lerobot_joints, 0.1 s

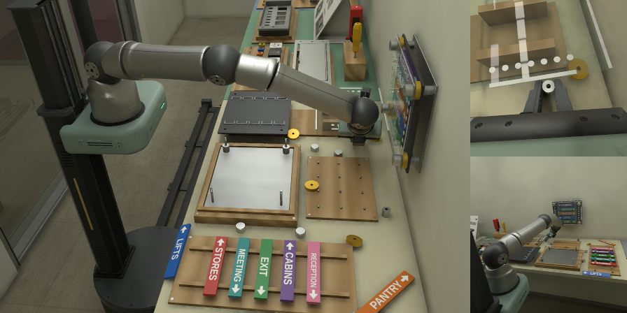R joints 21 78 30 43 11 67 -103, 753 10 13, 6 64 -77, 100 -9 0, 18. Torso joints 539. Base. Camera 605 -1139 786, -15 79 -59, 99 14 -7
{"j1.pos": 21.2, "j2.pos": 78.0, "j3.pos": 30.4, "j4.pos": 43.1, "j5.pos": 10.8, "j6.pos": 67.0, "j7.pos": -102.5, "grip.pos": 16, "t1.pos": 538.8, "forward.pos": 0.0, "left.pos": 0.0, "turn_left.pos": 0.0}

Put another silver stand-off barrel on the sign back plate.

{"j1.pos": 21.8, "j2.pos": 77.6, "j3.pos": 30.4, "j4.pos": 42.8, "j5.pos": 10.7, "j6.pos": 68.0, "j7.pos": -102.6, "grip.pos": 0, "t1.pos": 538.8, "forward.pos": 0.0, "left.pos": 0.0, "turn_left.pos": 0.0}
